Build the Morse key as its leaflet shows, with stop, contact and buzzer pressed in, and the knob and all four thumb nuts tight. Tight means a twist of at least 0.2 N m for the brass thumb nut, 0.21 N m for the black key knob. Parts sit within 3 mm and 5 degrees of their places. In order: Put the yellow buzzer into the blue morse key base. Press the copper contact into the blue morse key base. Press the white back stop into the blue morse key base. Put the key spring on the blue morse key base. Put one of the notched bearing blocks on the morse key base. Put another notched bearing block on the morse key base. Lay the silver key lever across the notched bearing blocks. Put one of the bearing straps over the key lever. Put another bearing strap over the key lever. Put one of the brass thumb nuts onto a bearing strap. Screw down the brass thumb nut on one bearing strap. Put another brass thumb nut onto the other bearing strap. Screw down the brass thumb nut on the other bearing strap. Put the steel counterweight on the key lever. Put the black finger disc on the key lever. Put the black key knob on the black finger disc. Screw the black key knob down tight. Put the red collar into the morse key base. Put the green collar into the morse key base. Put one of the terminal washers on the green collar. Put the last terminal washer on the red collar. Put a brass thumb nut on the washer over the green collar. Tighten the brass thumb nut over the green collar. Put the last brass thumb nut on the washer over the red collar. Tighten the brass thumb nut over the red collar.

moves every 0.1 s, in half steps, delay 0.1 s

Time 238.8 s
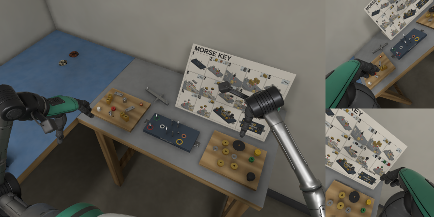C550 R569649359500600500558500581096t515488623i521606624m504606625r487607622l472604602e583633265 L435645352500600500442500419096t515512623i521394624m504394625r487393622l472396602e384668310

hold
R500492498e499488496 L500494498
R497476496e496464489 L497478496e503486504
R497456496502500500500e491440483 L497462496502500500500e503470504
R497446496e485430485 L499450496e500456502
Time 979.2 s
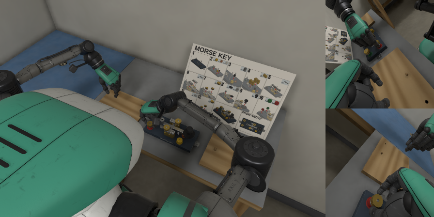C550 R488703397500600500414500551017t515525624i516568625m507545570r490541562l478541556e558639320 L444691430500600500414500550015t515475624i515432626m506457574r490460566l479461559e374635381

Rt484506500i514494500
Rt488508499i511492499
Rt496509499i504492499
Rt504510499i497491498
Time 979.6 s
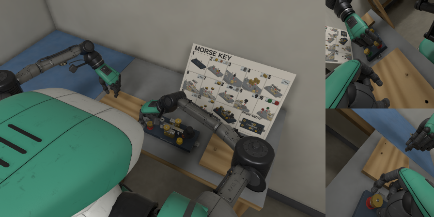C550 R488703397500600500414500551005t499532624i531560625m506545570r490541562l478541556e558639320 L444691430500600500414500550015t515475624i515432626m506457574r490460566l479461559e374635381

Rt508510499i494490498
Rt509506500i495493499
hold
Rt509505499i495494497
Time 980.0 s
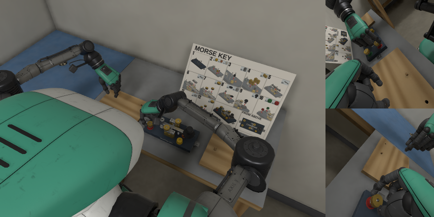C550 R488702397500600500414500551003t502534624i528558626m506545570r490541562l478541556e558639320 L444691430500600500414500550015t515475624i515432626m506457574r490460566l479461559e374635381

Rt510506498i494494497
Rt511506498i493495497
Rt512507498i494494497
Rt511509497i494493497
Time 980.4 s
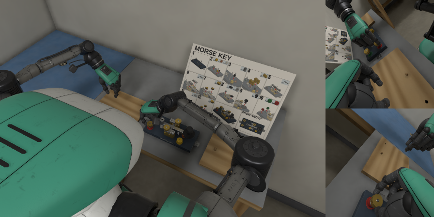C550 R488703397500600500414500551008t508530624i521562625m506545570r490541562l478541556e558639320 L444691430500600500414500550015t515475624i515432626m506457574r490460566l479461559e374635381

Rt510510497i495492497
Rt509510497
Rt505500500i498501500
Rt503497500i499504500
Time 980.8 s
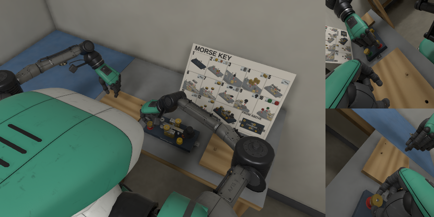C550 R488703397500600500414500551011t515528624i515564625m507545570r490541562l478541556e558639320 L444691430500600500414500550015t515475624i515432626m506457574r490460566l479461559e374635381

Rt502496500i499505500
Rt497497500i502503500
Rt491500500i509500500
Rt485505500i514496500
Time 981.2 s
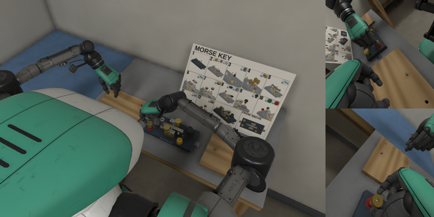C550 R488703397500600500414500551017t512524624i519568625m506545570r490541562l478541556e558639320 L444691430500600500414500550015t515475624i515432626m506457574r490460566l479461559e374635381

Rt486508500i514493500
Rt493509500i507492500
Rt501509499i499491499
Rt507510499i494490498
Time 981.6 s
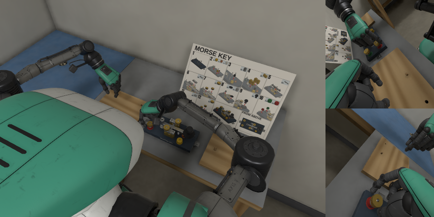C550 R488703397500600500414500551003t500534624i531559625m506545570r490541562l478541556e558639320 L444691430500600500414500550015t515475624i515432626m506457574r490460566l479461559e374635381

Rt508510498i494491497
Rt509506500i495494498
Rt509505499
Rt511505499i495494497
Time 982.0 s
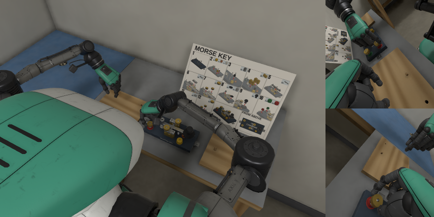C550 R488703397500600500414500551003t502534624i527559625m506545570r490541562l478541556e558639320 L444691430500600500414500550015t515475624i515432626m506457574r490460566l479461559e374635381

Rt511506498i494494497
Rt512506498i493494497
Rt513507498i493493497
Rt512508498i494492497
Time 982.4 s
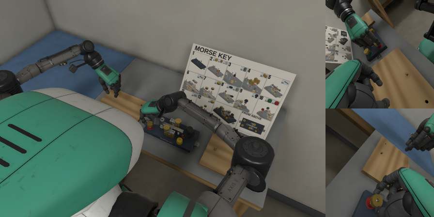C550 R488703397500600500414500551008t507530624i520562625m506545570r490541562l478541556e558639320 L444691430500600500414500550015t515475624i515432626m506457574r490460566l479461559e374635381

Rt511509497
Rt510511497
Rt506499500i499503500
Rt505496500i499506500
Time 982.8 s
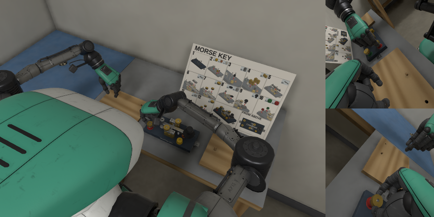C550 R488703397500600500414500550011t514528624i516564625m506545570r490541562l478541556e558639320 L444691430500600500414500550015t515475624i515432626m506457574r490460566l479461559e374635381

Rt501496500
Rt493499500i505502500
Rt486503500i512497500
Rt485507500i515493500
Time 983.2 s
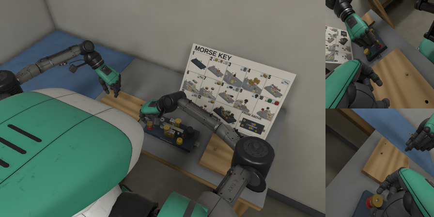C550 R488703397500600500414500551016t509525624i521568625m506545570r490541562l478541556e558639320 L444691430500600500414500550015t515475624i515432626m506457574r490460566l479461559e374635381

Rt490508500i510492500
Rt498509499i502492499
Rt505510499i496491498
Rt508510499i494490498
